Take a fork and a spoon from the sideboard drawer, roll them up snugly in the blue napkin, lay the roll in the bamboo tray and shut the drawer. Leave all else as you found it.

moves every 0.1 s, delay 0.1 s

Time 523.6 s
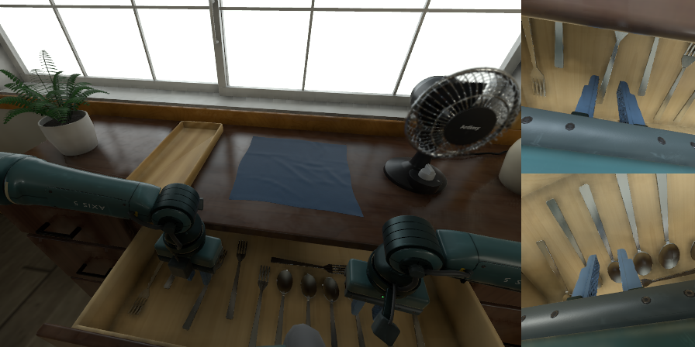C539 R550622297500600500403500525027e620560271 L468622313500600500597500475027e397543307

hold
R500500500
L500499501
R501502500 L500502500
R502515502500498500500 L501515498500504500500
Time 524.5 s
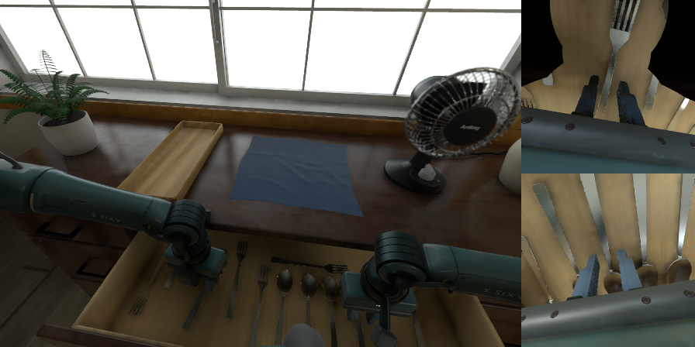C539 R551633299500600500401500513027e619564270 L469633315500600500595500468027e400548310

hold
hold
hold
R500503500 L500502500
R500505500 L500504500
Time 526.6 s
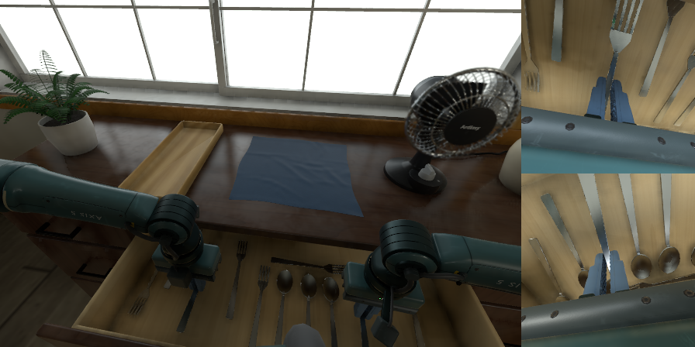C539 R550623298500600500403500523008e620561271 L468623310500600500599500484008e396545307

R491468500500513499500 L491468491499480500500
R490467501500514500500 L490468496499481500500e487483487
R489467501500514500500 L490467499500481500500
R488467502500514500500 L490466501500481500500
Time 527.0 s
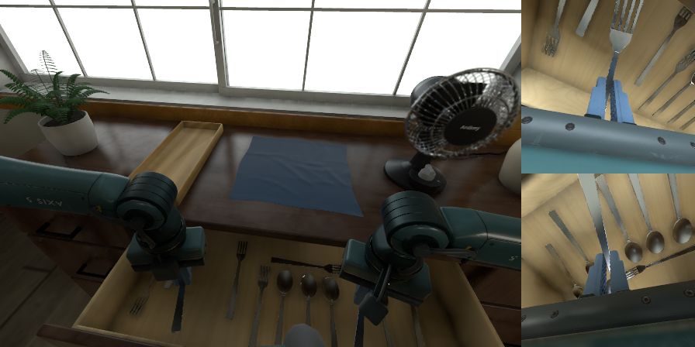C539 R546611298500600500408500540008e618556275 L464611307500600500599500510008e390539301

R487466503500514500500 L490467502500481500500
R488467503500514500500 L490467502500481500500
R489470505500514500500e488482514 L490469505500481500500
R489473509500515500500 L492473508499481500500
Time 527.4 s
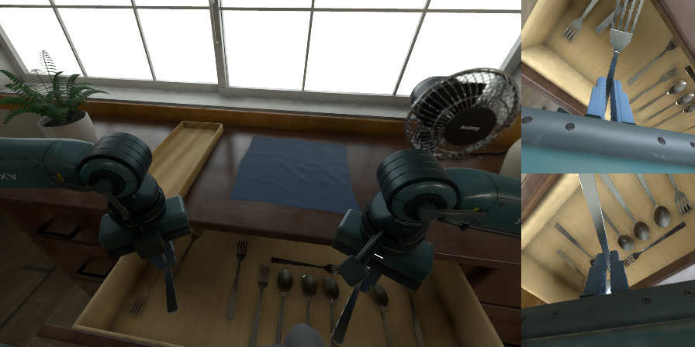C539 R541595299500600500420500560008e614550281 L459594308500600500591500541008e385534295

R489478517500516500500 L494479513499481500500
R490483525500517500500 L495483516500483500500
R491490535500518500500 L496488519500484501500
R492496542500519500500 L498492522500484500500
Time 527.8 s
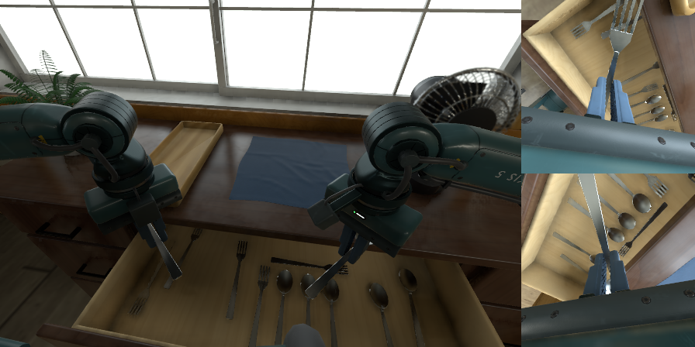C539 R536585308500600500437500578008e608544287 L456585314500600500577500564008e383531292

R493500547500519500500 L500495525500485500500e506494506
R494501549501519500500 L500497526500485500500
R494502550501519500500 L500498528501485500500
R493503549501519500500 L500499528501485500500
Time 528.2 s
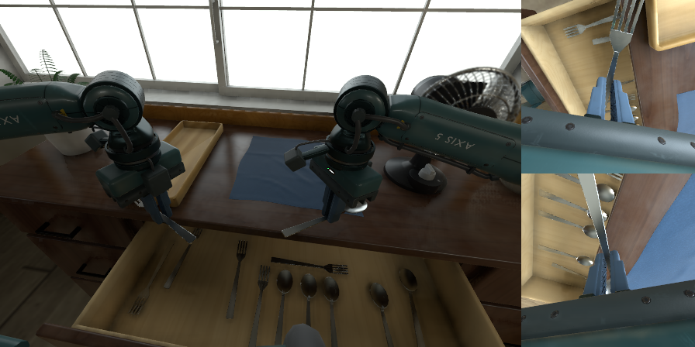C539 R533585328500600499462501593008e600543293 L456583324500600499560500580008e386529295

R493503549501519500500 L501499528500485500500
R494502550501519500500 L501498528500485500500
R494502550501519500500 L501498528501485500500
R493502550502519499500 L500498528501485500500
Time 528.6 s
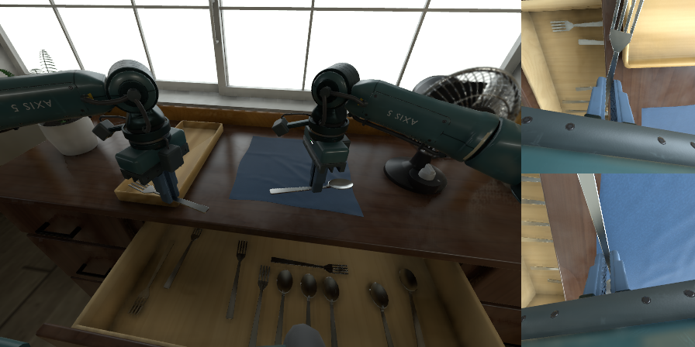C539 R530586349500600499490501600008e588542299 L456582337500600500540500592008e390529299

R493502547502518499500 L500498526500486500500
R494502544501517500500 L500498524500487500500e511495509
R496501531501512500500 L500499517500491500500
R499500514 L500499508501496500500
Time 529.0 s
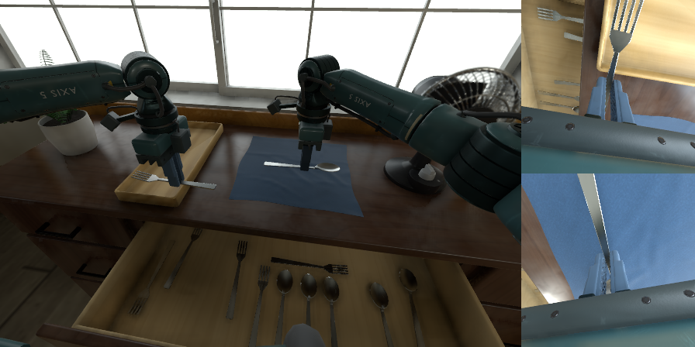C539 R527587368499600499517501599008e569540304 L457582347500600499520500598008e394528303

L500500501
hold
R500501500
R499509496
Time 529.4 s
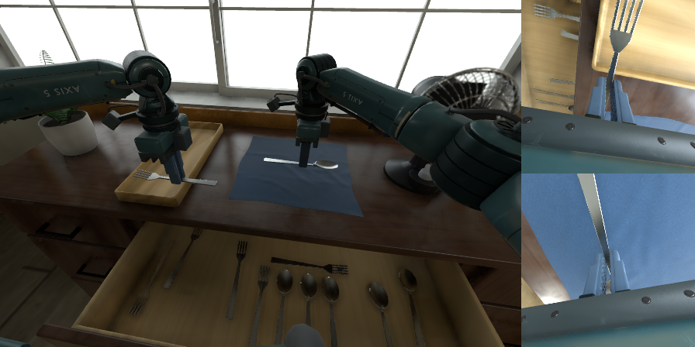C539 R527587370500600500518500598008e565540305 L457582348500600500519500598008e395527304

R499521490500499500500
R500525489
R500520494499499500513
R499511498
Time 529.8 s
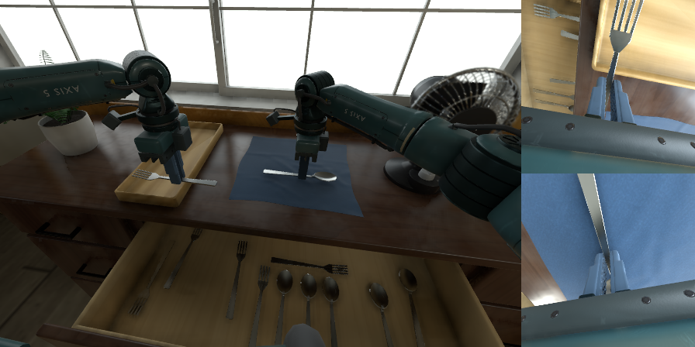C539 R527595366500600500518500598008e569544304 L457582348500600500519500598008e395527304

R499504500500500500500
hold
R501499500500500500522
R504491497 L505501501
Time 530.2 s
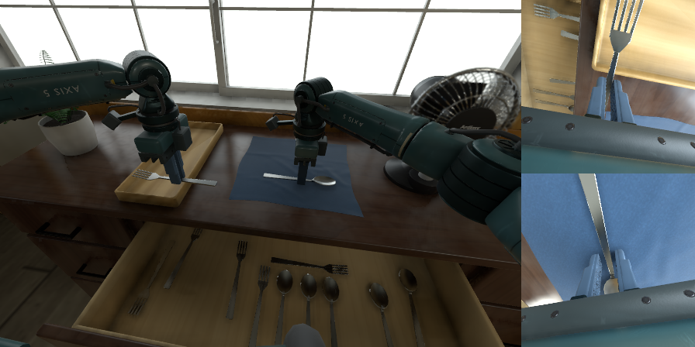C539 R527596366500600500517500598025e569545304 L457582348500600500519500598008e395527304

R510477492 L514501504
R521474485 L527502508
R531484478 L540503511
R537493474 L548504513
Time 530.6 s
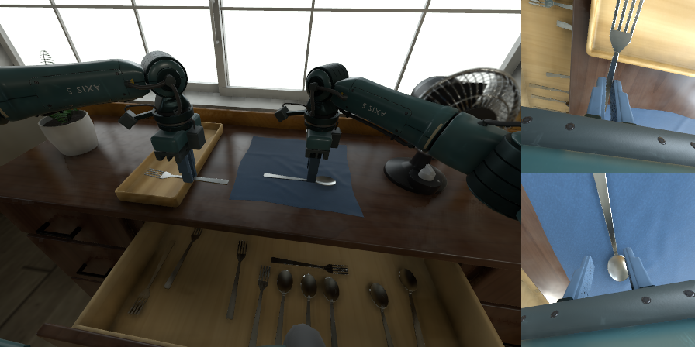C539 R533588362500600500517500599043e577542303 L465583351500600500519500598008e400527308

R538496472 L550505514
R537495472 L549504515500499500500
R537495472 L549505514e548498517
R538495472 L549504514501500500500
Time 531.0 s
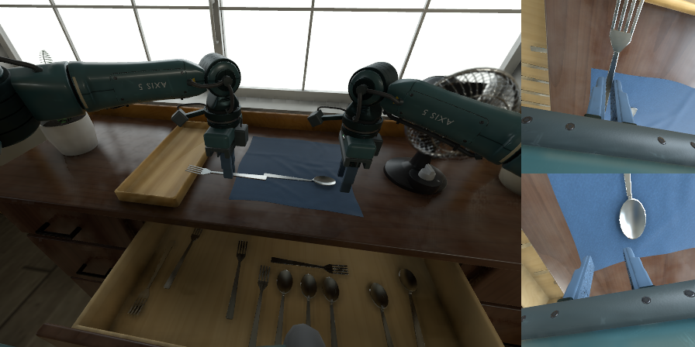C539 R549586350500600501517499599043e597542295 L486585357500600499518501598008e419527318

R538495472 L549504514
R537495473 L549504514
R537495473 L548505514
R536495473 L547506514
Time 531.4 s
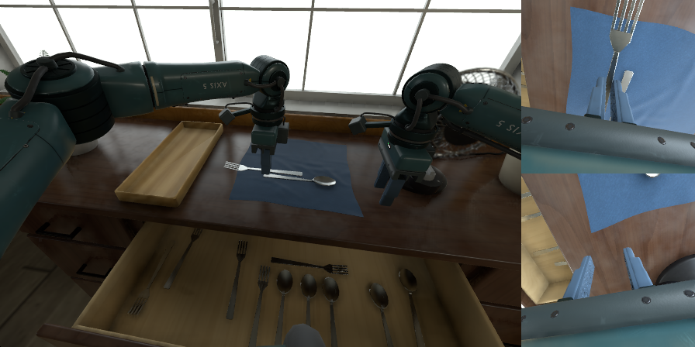C539 R566584338500600501517499598043e612542283 L508587362500600499518501598008e441528322

R534495475 L544510513501499500500
R524496482 L532515509
R511498492 L514521505501500500511
L501518502
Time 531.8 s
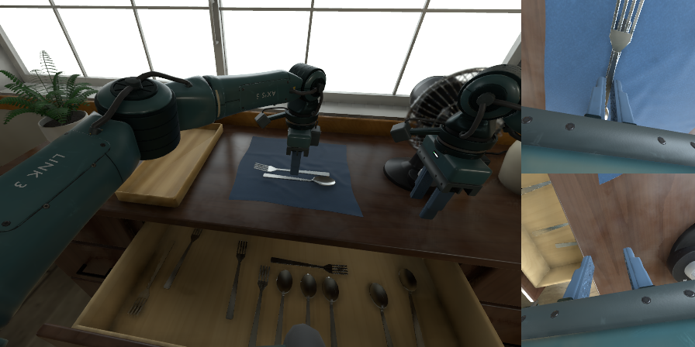C539 R578582329500600500517500599043e622542271 L524592366499600500517500599008e463533321

L498509501
hold
L500500500500500500522
R494502502 L494493498
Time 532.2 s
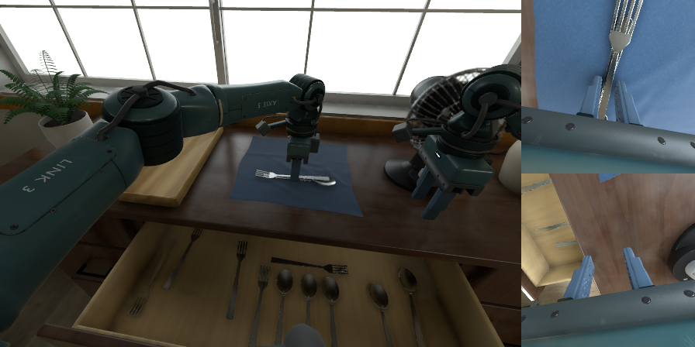C539 R578582329500600500517500599043e623542270 L524596367500600500517500598024e463536321

R486504506 L485481493
R475506510 L473480488
R466508514 L463490483
R460509516 L457499480
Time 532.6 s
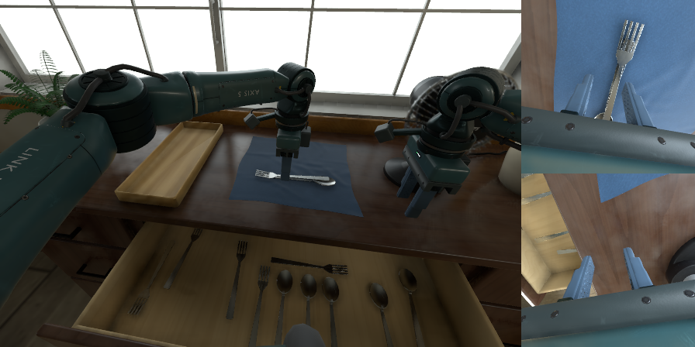C539 R570584332500600500517500599043e620543275 L515590363500600501517499598041e454531323

R459510517 L455501479
R459510517 L455500479499500500500
R459510517 L455500479e451494489
R469507512e478498517 L467501484
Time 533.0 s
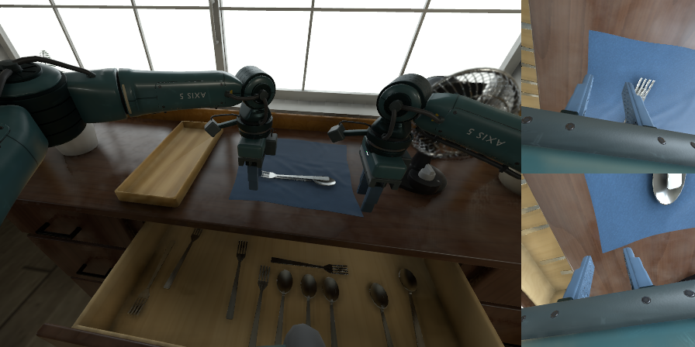C539 R552588339500600500517500598043e608545287 L496589354500600501517499598041e431529321

R486503505e490498507 L485500492
Re500499500
hold
hold
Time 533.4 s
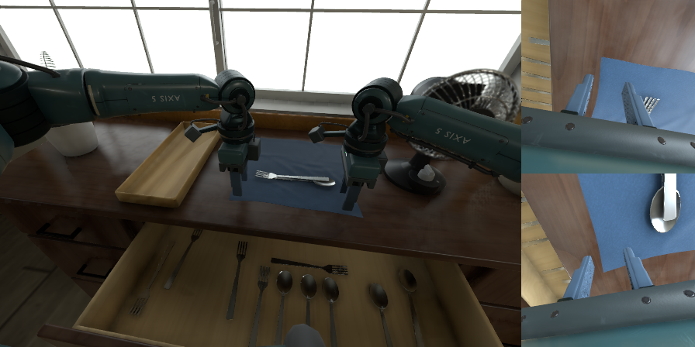C539 R547589342500600500517500598043e602544292 L490589351500600500517500598041e422527319

hold
hold
R500511498 L499512498
R499521496 L499522495500499500500
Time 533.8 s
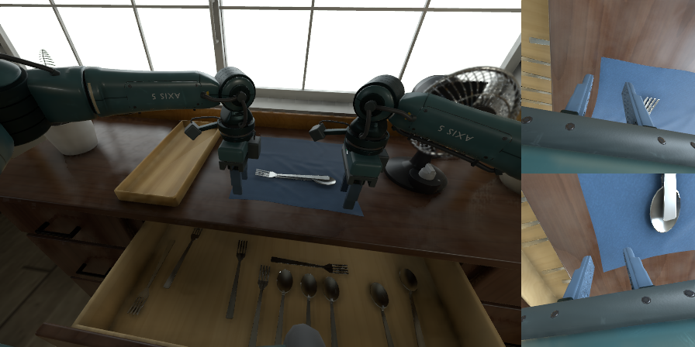C539 R547589341500600500517500598043e602544291 L490589351500600500517500598041e422527319

R500522497 L499522496
R500515499500500500491 L500515499500500500492
R501508501 L501508501
R501505502499499500485 L500504502500500500484
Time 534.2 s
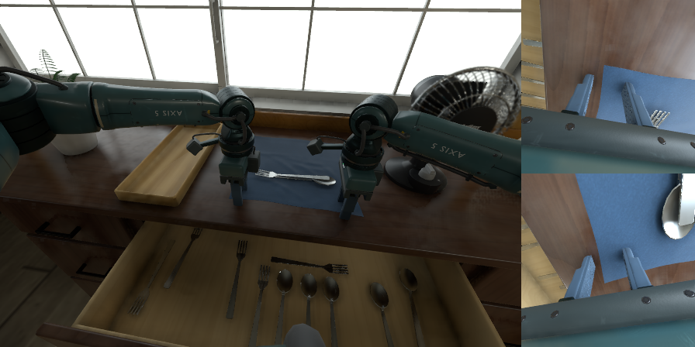C539 R546596341500600501517499599036e603547291 L490597350500600501517499599036e421531320

R501505502 L500504503
R501505502499500500492 L500504503499500500492
R501505503 L500504503
R501505502499500500491 L500504502499500501491
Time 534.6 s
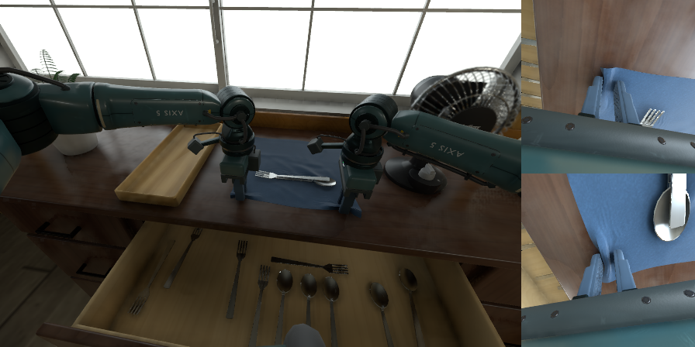C539 R547596342500600501517499599017e603547291 L490597352501600501517499599017e422531320

R501505503 L500504504
R500505502 L500504503
R501505503499500500495 L500504503499500500495
R501505504 L500504504
